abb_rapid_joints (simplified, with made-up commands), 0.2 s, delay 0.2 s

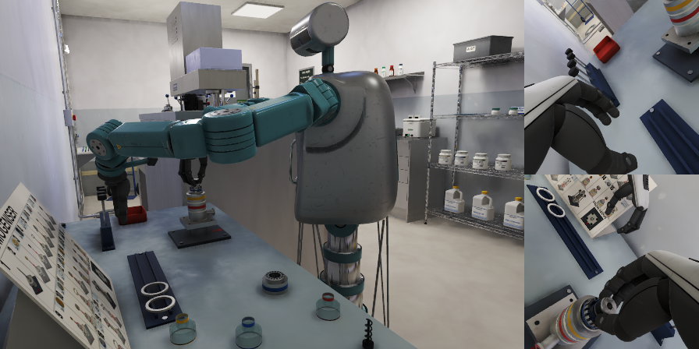R joints 94 1 -95 84 75 -51 25, 444 155 187, 0 0 -100, 43 90 0, 14, tips 14 33 124, 24 63 125, 7 62 125. L joints 57 71 -52 81 104 -62 -45, 498 432 152, 0 0 -100, -71 71 0, 52, tips 15 -13 125, 24 -80 126, 7 -80 126. Torso joints 364. Base. Camera -109 1109 393, 32 -93 -18, -95 -32 -3
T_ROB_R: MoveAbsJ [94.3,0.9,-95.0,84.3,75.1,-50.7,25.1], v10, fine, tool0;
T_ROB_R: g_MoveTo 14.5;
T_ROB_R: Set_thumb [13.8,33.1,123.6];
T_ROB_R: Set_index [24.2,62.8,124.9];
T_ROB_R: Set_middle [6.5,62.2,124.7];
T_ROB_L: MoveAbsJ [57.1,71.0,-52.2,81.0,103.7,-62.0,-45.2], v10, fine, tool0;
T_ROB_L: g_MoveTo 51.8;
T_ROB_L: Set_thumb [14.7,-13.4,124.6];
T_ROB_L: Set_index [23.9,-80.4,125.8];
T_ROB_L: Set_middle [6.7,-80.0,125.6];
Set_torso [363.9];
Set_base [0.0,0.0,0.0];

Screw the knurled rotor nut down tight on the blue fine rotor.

T_ROB_R: MoveAbsJ [89.3,-8.9,-90.5,85.5,48.4,-83.2,80.9], v200, fine, tool0;
T_ROB_R: g_MoveTo 0.6;
T_ROB_R: Set_thumb [15.8,45.8,119.2];
T_ROB_R: Set_index [22.9,57.0,122.9];
T_ROB_R: Set_middle [5.7,56.0,122.1];
T_ROB_L: MoveAbsJ [57.0,70.8,-52.2,80.8,103.6,-62.0,-45.3], v10, fine, tool0;
T_ROB_L: g_MoveTo 52.2;
T_ROB_L: Set_thumb [14.8,-13.1,124.6];
T_ROB_L: Set_index [23.9,-80.6,125.8];
T_ROB_L: Set_middle [6.7,-80.1,125.5];
Set_torso [365.0];
